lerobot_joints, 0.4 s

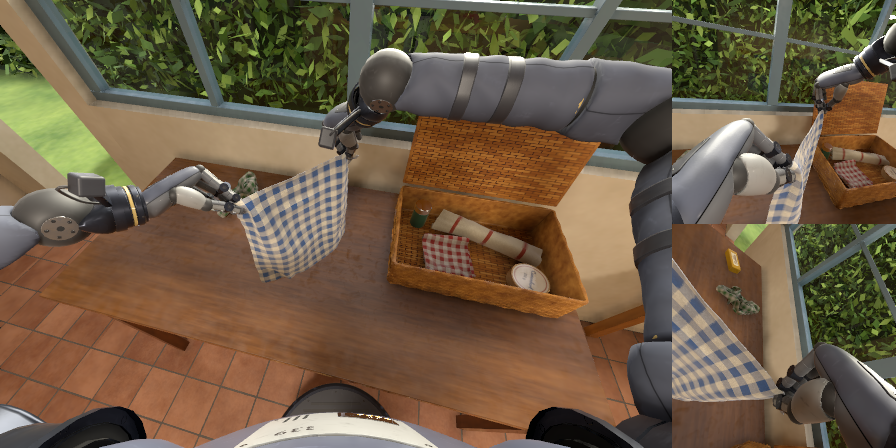R joints 103 27 -97 100 68 -63 33, 583 -22 416, 20 -20 -96, 73 69 1, 0, tips 14 42 124, 21 50 126, 4 49 126, -12 47 122, -28 49 109. L joints -45 93 34 133 96 -14 40, 433 178 414, 3 -77 -64, -97 13 -21, 0, tips 15 -42 125, 21 -52 126, 3 -48 126, -13 -47 122, -28 -49 109. Torso joints 851. Base. Head 0 52. Camera 126 1 755, 62 0 -79, 0 -100 0
{"right_j1.pos": 102.9, "right_j2.pos": 26.8, "right_j3.pos": -96.5, "right_j4.pos": 100.2, "right_j5.pos": 67.6, "right_j6.pos": -62.9, "right_j7.pos": 32.8, "right_grip.pos": 0, "right_thumb_x.pos": 14.3, "right_thumb_y.pos": 41.6, "right_thumb_z.pos": 124.3, "right_index_x.pos": 21.2, "right_index_y.pos": 50.4, "right_index_z.pos": 125.7, "right_middle_x.pos": 4.4, "right_middle_y.pos": 48.6, "right_middle_z.pos": 126.2, "right_ring_x.pos": -12.3, "right_ring_y.pos": 47.4, "right_ring_z.pos": 121.9, "right_little_x.pos": -27.7, "right_little_y.pos": 49.3, "right_little_z.pos": 109.2, "left_j1.pos": -44.6, "left_j2.pos": 92.8, "left_j3.pos": 33.9, "left_j4.pos": 133.2, "left_j5.pos": 96.0, "left_j6.pos": -14.1, "left_j7.pos": 40.4, "left_grip.pos": 0, "left_thumb_x.pos": 14.6, "left_thumb_y.pos": -42.1, "left_thumb_z.pos": 125.4, "left_index_x.pos": 21.4, "left_index_y.pos": -51.7, "left_index_z.pos": 126.1, "left_middle_x.pos": 2.9, "left_middle_y.pos": -47.8, "left_middle_z.pos": 125.7, "left_ring_x.pos": -12.5, "left_ring_y.pos": -47.0, "left_ring_z.pos": 121.9, "left_little_x.pos": -28.0, "left_little_y.pos": -48.7, "left_little_z.pos": 109.3, "t1.pos": 851.0, "forward.pos": 0.0, "left.pos": 0.0, "turn_left.pos": 0.0, "pan.pos": 0.1, "tilt.pos": 52.0}

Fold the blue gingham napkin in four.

{"right_j1.pos": 103.0, "right_j2.pos": 23.3, "right_j3.pos": -96.5, "right_j4.pos": 96.2, "right_j5.pos": 68.5, "right_j6.pos": -61.0, "right_j7.pos": 26.5, "right_grip.pos": 0, "right_thumb_x.pos": 16.8, "right_thumb_y.pos": 60.1, "right_thumb_z.pos": 117.5, "right_index_x.pos": 20.3, "right_index_y.pos": 39.2, "right_index_z.pos": 121.6, "right_middle_x.pos": 4.6, "right_middle_y.pos": 42.2, "right_middle_z.pos": 122.9, "right_ring_x.pos": -12.3, "right_ring_y.pos": 47.3, "right_ring_z.pos": 121.9, "right_little_x.pos": -27.7, "right_little_y.pos": 49.3, "right_little_z.pos": 109.2, "left_j1.pos": -44.3, "left_j2.pos": 84.8, "left_j3.pos": 31.0, "left_j4.pos": 135.0, "left_j5.pos": 107.9, "left_j6.pos": -9.9, "left_j7.pos": 24.0, "left_grip.pos": 0, "left_thumb_x.pos": 16.9, "left_thumb_y.pos": -64.0, "left_thumb_z.pos": 117.0, "left_index_x.pos": 19.7, "left_index_y.pos": -37.7, "left_index_z.pos": 120.8, "left_middle_x.pos": 4.0, "left_middle_y.pos": -42.7, "left_middle_z.pos": 123.2, "left_ring_x.pos": -12.6, "left_ring_y.pos": -46.9, "left_ring_z.pos": 121.9, "left_little_x.pos": -27.8, "left_little_y.pos": -49.4, "left_little_z.pos": 109.3, "t1.pos": 851.0, "forward.pos": 0.0, "left.pos": 0.0, "turn_left.pos": 0.0, "pan.pos": 0.0, "tilt.pos": 52.0}
